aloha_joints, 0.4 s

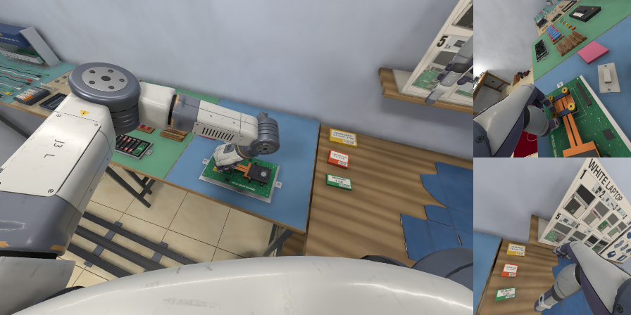R joints 138 82 -101 120 -106 114 -103, 410 -450 367, 0 0 -100, 62 -79 0, 96, tips 15 -12 123, 21 106 124, 4 106 125, -13 107 122, -28 104 102. L joints 93 -2 -112 94 83 -104 166, 456 -7 60, 0 0 -100, -33 -94 0, 3, tips 14 -34 124, 16 -59 125, 6 -44 69, -9 -40 60, -21 -40 54. Torso joints 684. Base. Head -5 54. Camera 123 -6 566, 59 -5 -81, -9 -100 0
[1.624, -0.030, -1.954, 1.633, 1.442, -1.814, 2.894, 0.03, 0.014, -0.034, 0.124, 0.016, -0.059, 0.125, 0.006, -0.044, 0.069, -0.009, -0.040, 0.060, -0.021, -0.040, 0.054, 2.401, 1.432, -1.769, 2.101, -1.845, 1.996, -1.793, 1.00, 0.015, -0.012, 0.123, 0.021, 0.106, 0.124, 0.004, 0.106, 0.125, -0.013, 0.107, 0.122, -0.028, 0.104, 0.102, 0.684, 0.000, 0.000, 0.000, -0.089, 0.941]

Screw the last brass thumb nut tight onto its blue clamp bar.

[1.716, 0.082, -2.051, 1.932, 1.086, -1.561, 2.437, 0.00, 0.016, -0.045, 0.120, 0.018, -0.050, 0.121, 0.006, -0.044, 0.065, -0.010, -0.041, 0.058, -0.021, -0.041, 0.052, 2.399, 1.434, -1.771, 2.102, -1.846, 1.993, -1.792, 1.00, 0.015, -0.012, 0.123, 0.021, 0.106, 0.124, 0.004, 0.106, 0.125, -0.013, 0.107, 0.122, -0.028, 0.104, 0.102, 0.684, 0.000, 0.000, 0.000, -0.089, 0.941]
